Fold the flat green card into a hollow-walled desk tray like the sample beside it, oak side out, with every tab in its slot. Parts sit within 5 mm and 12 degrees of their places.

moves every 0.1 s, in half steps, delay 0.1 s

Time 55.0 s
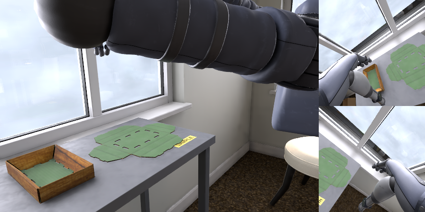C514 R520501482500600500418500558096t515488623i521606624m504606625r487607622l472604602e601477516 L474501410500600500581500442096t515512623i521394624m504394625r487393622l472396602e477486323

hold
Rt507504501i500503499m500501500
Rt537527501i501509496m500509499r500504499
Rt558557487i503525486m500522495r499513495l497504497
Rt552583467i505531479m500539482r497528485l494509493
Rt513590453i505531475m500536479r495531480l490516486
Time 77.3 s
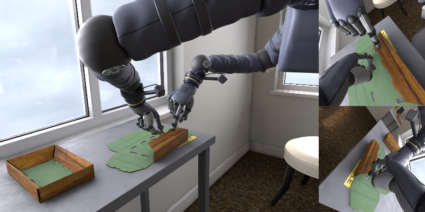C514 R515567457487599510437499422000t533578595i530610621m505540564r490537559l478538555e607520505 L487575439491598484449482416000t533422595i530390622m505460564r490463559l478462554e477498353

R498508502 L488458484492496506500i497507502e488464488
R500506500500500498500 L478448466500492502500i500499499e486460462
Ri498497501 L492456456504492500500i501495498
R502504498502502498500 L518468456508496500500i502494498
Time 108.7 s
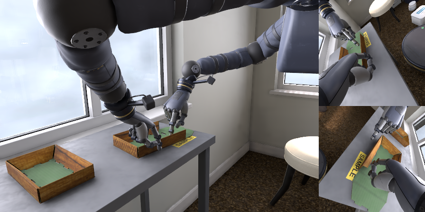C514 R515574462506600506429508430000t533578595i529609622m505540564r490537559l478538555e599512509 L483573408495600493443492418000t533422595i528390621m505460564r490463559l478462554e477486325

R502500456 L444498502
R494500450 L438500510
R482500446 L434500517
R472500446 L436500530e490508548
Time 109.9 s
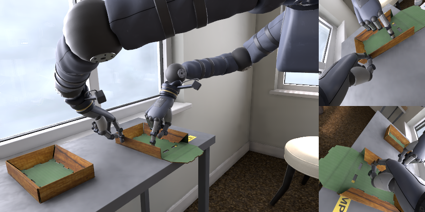C514 R499574440506600506429509430000t533578595i529610622m505540564r490537559l478538555e580516496 L453572427495600493443491418000t533422595i528390621m505460564r490463559l478462554e475492349

R542458510516500514500 L518456482492500504500e490460478
R558460500522500518500 L544460482488500502500e490454478
R572472489526500520500 L574472485486500498500
R578486477528500520500 L598486485484500496500
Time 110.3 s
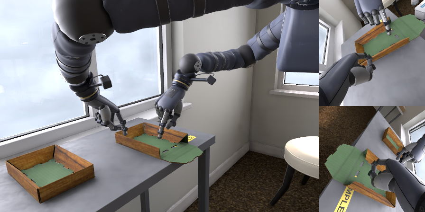C514 R508566442494598519427509432000t533578595i529610622m505540564r490537559l478538555e586514501 L459564423493599486443485419000t533422595i528390621m505460564r490463559l478462554e473485346

R578494469526500522500 L608498487484500494500
R576502465522500522500 L610506489486502492500
R574508465520500522500 L604512489488502492500e498492508
R572512467520498524500 L598516489490500492500
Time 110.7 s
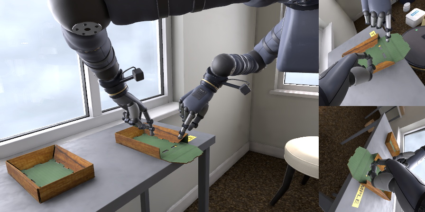C514 R524565436479591536426509433000t533578595i529610622m505540564r490537559l478538555e596520502 L482564420498597476442479422000t533422595i528390621m505460564r490463559l478462554e473481343

R566520471516496526500e552534484 L584518489492500492500
R558528474512492528500 L570522489492500494500
R548540478506486530500 L556526488492500494500
R540544484500484528500 L542528490494500494500
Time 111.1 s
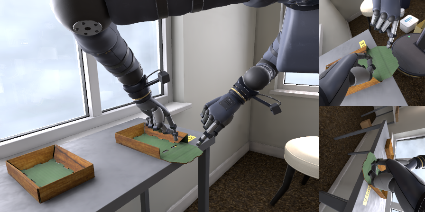C514 R537569430460581543428501431000t533578594i529610622m505540564r490537559l478538555e607527498 L499568418502595469441476423000t533422595i528390621m505460564r490463559l478462554e472482345

R524530492500488518500 L524518494
R508512498
hold
hold
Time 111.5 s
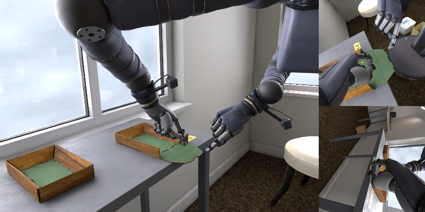C514 R541574429449576540433493426000t533578595i529610622m505540564r490537559l478538555e618529498 L503571417504595468440476424000t533422595i528390621m505460564r490463559l478462554e473484346

hold
hold
R502498498
R502498496
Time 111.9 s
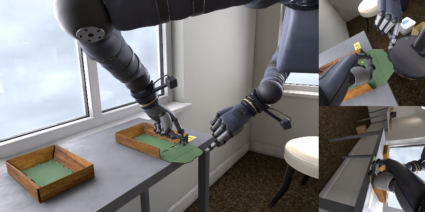C514 R540574429449576540433493426000t533578595i529610622m505540564r490537559l478538555e618529498 L503571417504595468440476423000t533422595i528390621m505460564r490463559l478462554e473484346

R502498496
hold
hold
R498516492500504500500 L504508498500504500500
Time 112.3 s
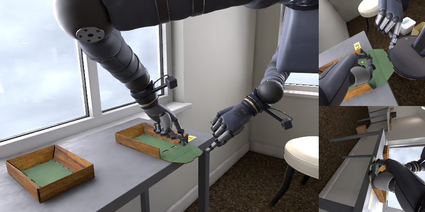C514 R541574428449576540433493426000t533578595i529610622m505540564r490537559l478538555e618529498 L503571417504595468440476423000t533422595i528390621m505460564r490463559l478462554e473484346

R496532486500506500500 L504518496500506500500
R492538494 L502528494
R488532508 L496532492
R480518518 L496530492
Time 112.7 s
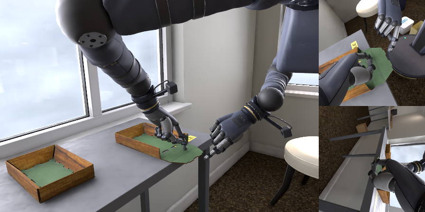C514 R540580427450576541431493428000t533578595i529610622m505540564r490537559l478538555e618532495 L504575416503595468438477425000t533422595i529390621m505460564r490463559l478462554e473486347

R476504524e486486514 L496534488
R476486522e484484518 L498534490
R482474518e486484516 L502532490490502504500i496502501
R484464516i499501499 Li496503502
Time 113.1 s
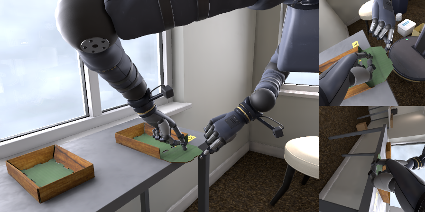C514 R536580430450576541431494428000t533578595i531610622m505540564r490537559l478538555e616530497 L502576416507596472438482424000t533422595i533388620m505460564r490463559l478462554e474488344

R480462518 L508528488486502506500i495504502
R476464522498502500500i497500500 Li495504502
R474470526494504498500i496500500 L508528488486502506500i495504502
R470478528492504496500 Li495505502
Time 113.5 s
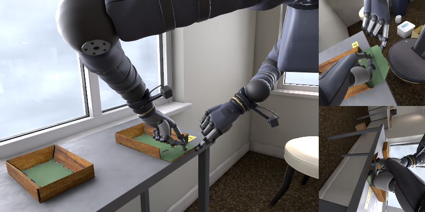C514 R533573433450577540432494427000t533578595i533610621m505540564r490537559l478538555e613526500 L503576416509596472438483424000t533422595i530388621m505460564r490463559l478462554e474489344

R468486530492504494500i495499501
R470492528494502494500
R476496522496502496500i494499501 Li497506502
R492500508500504498500i494499501 L504526492
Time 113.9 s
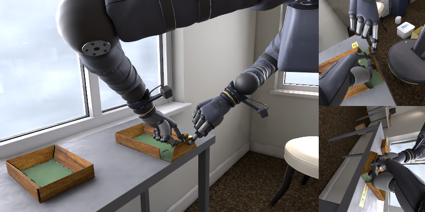C514 R528571437454581536432493427000t533578595i533610621m505540564r490537559l478538555e610522504 L503576415510595472438484424000t533422595i529389621m505460564r490463559l478462554e474489344

R506500496504508500500 L504522496t500501500
R518502480508510498500i493498501e492526478 L506510502490502514500i497506502
R526504470512512496500i493499500e484534468 L506496508494502518500
R526504470514512494500i494499500 L498484512498502520500
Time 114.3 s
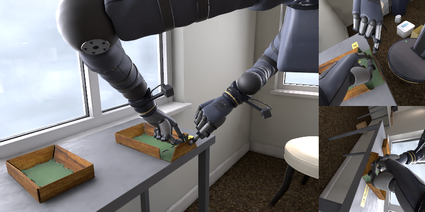C514 R531571434456580540429497430000t533578595i528610622m505540564r490537559l478538555e609523502 L504575416507595471438482424000t532422595i528392622m505460564r490463559l478462554e474489345

R520504474514514492500i496499500 L484472520502502520500i498503501e492462514
R512506482512512490500i501500500 L458472534508500520500i501499500e494466518
R504506490510510490500i504500500 L434480549512500520500i502496499
R498506496508510492500i505501500 L418496561512500518500i503496499
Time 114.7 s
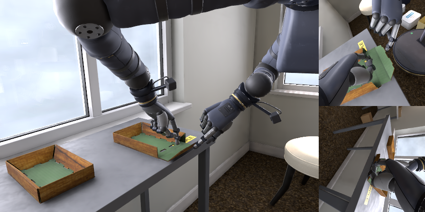C514 R535572431465578551423507437000t533578595i524609622m505540564r490537559l478538555e605531494 L497571422494597475440476423000t532422595i527394623m505460564r490463559l478462554e473483347

R496506498506510492500 L419512565508500512500
R494506502506508492500 L442524548504500508500
R492504504506506494500 L466530526
L482538504502500502500e506520512
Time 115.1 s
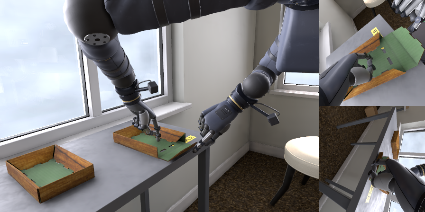C514 R534573431473577557420515442000t533578595i529610622m505540564r490537559l478538555e601533490 L483574433486597479442475422000t532422595i529391622m505460564r490463559l478462554e473485355

R498500500 L486544490e504516504
L490544488e504516502
L494542490
hold
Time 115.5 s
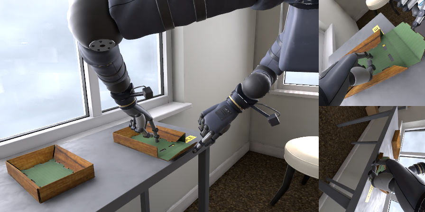C514 R534573430474577558419516443000t533578595i529610622m505540564r490537559l478538555e599533489 L481575433489598485441482421000t532422595i533387620m505460564r490463559l478462554e474488354

Li495505502
hold
Li493506503
R494502506
R494504508 Li493506503
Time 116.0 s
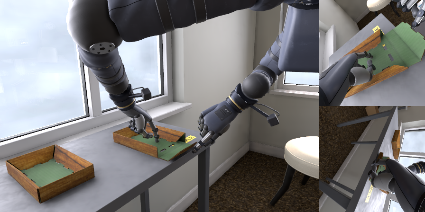C514 R534573430474577558419516443000t533578595i529610622m505540564r490537559l478538555e599533489 L481576433490599486441483421000t532422595i533387620m505460564r490463559l478462554e474489353

R494504508 Li492507503
Li492508503
Li491509503
Li491509503
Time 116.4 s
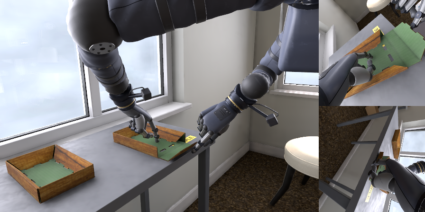C514 R533573431474577558419516443000t533578595i529610622m505540564r490537559l478538555e600533489 L481576433490599486441483421000t532422595i532388620m505460564r490463559l478462554e474489353

R492502508 Li490509503
R478502522 Li490508503
R468500534498498498500 Li490509503
R470494532498498496500 L494536494
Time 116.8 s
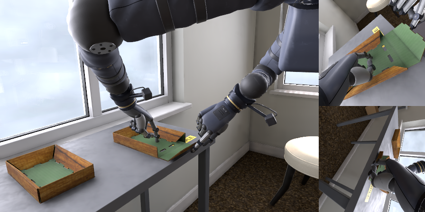C514 R532573432474577558419516443000t533578595i529610622m505540564r490537559l478538555e599532490 L481575433490599486440483422000t532422595i530389620m505460564r490463559l478462554e474489353

R474486524496500496500 L496536492i490509504
R476478520494500494500 L498536488i492510504
R476474522492500494500 L502536484
R474474524492502494500e484474522 Li496512504
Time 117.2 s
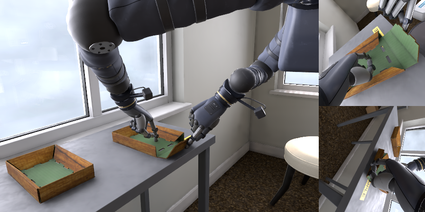C514 R527570437476579556421517441000t533578595i531610622m505540564r490537559l478538555e598529494 L481575433490599487441483421000t532422595i524387620m505460564r490463559l478462554e474489353

R472478526490502494500
R470484528490502492500 Li500513505
R470492526490504492500i495501499 Li501513505
R478498520i494501499 Li502513505
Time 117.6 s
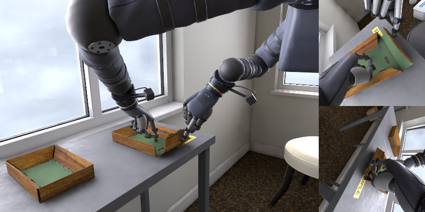C514 R524566440480584550423518439000t533578595i534609622m505540564r490537559l478538555e595523498 L482575433490599487441483421000t532422595i521387620m505460564r490463559l478462554e474489352

Ri494501499 Li503513504
Ri493500500 Li503513504
R492506508i493499500 Li504513504
Ri493499500 Li504514504
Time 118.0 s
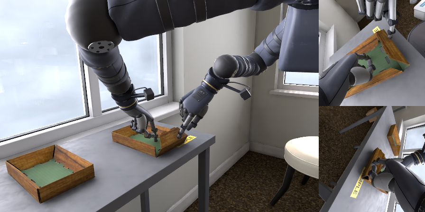C514 R522565442481586548423517439000t533578595i530609621m505540564r490537559l478538555e595522499 L482575433490599487442483420000t532422595i523387621m505460564r490463559l478462554e474489352

Ri495499501
Ri496499501 Li504515504
Li504516504
Li504517505
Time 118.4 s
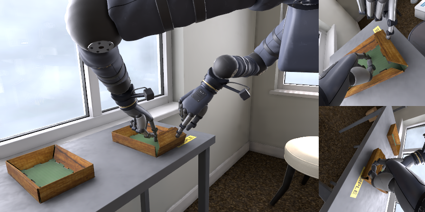C514 R522565442481586548422517439000t533578595i525610621m505540564r490537559l478538555e595522499 L481575433490599487442483420000t532422595i524387620m505460564r490463559l478462554e474489352

R492506506500502498500i498499501 Li504517505
R482506518496502496500i499499501 Li505517505
R472506532492500494500 Li505518505
R470502536486498494500i500501500 L500536484
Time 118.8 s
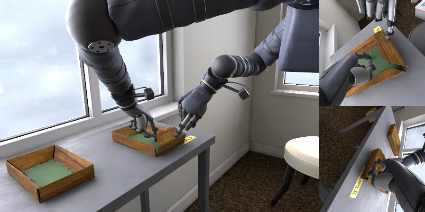C514 R520565443482587546423517439000t533578595i525609622m505540564r490537559l478538555e595521500 L481575434489599487443483420000t532422595i526388620m505460564r490463559l478462554e474488353

R474496530482496496500i500501500 L500536486i505519505
R478496528478496496500i501500500 L498536486i505519505
R480500524476496496500 L498536488i504519505
R482510522476498494500i502500500 L498536486i503519505
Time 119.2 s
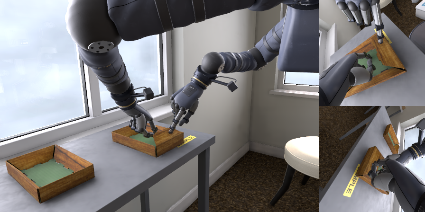C514 R516564448483592534425511434000t533578594i526611621m505540564r490537559l478538555e597517504 L481575434490599487443483420000t532422595i529389620m505460564r490463559l478462554e474489353

R482516518476498494500i502499500 L498536486i502519505
R486522516476498492500 L500530486i501519505
R490522512478500492500 L502522488
R492518508484500492500i500498501 L502498494i500518505
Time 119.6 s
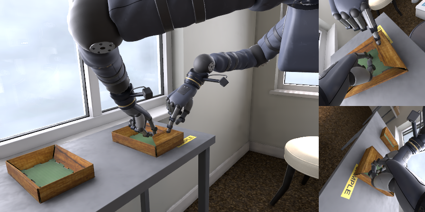C514 R513566451487598517427502431000t533578594i529611621m505540564r490537559l478538555e600514507 L480575435490599486443483420000t532422595i531390621m505460564r490463559l478462554e474489354

R496512504492500494500i499498501 L500474496
R498506500498500496500i499497501 L490456492494502506500i498513503e492460500
L484450484502500502500i498490498
R502504500500500498500i498497501 L498460466504500500500i498484496
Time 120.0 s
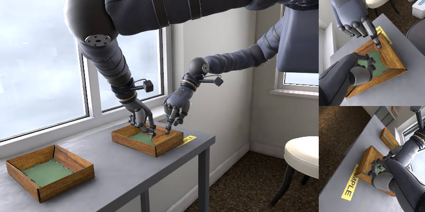C514 R512569451490599509427499431000t533578595i530611621m505540564r490537559l478538555e600514507 L480570434487598482442478421000t532422595i531408626m505460564r490463559l478462554e473484354

L520470452508500498500i498483495
R500506500 L546484440510500500500i499491497
L569496435512500502500
L578510441514500502500e509496430
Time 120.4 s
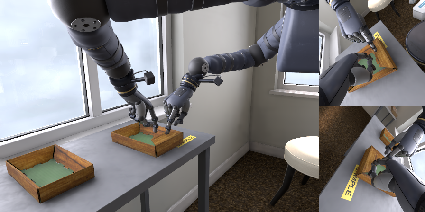C514 R512569451491599508428499431000t533578595i529610621m505540564r490537559l478538555e600514507 L483563425487598488443482420000t532422595i529391622m505460564r490463559l478462554e472480341

R502504500500502498500 L572528455516500502500
R502506500 L546546482512500500500
R502508500500500496500 L520558506506502496500
R500512500500500492500 L502546516
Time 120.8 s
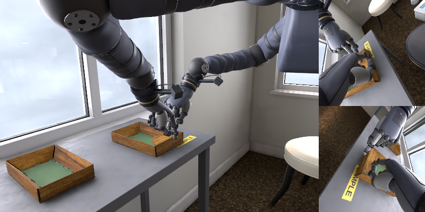C514 R512569451491599507427499432000t533578595i528610621m505540564r490537559l478538555e600514507 L498568416485599498443490419000t532422595i529390621m505460564r490463559l478462554e474482330

R500518500500500488500 L496526516
R502522498500500486500i500497501 L496510512
R504524496500500486500 L494504506
R506526496500500488500 L494500504
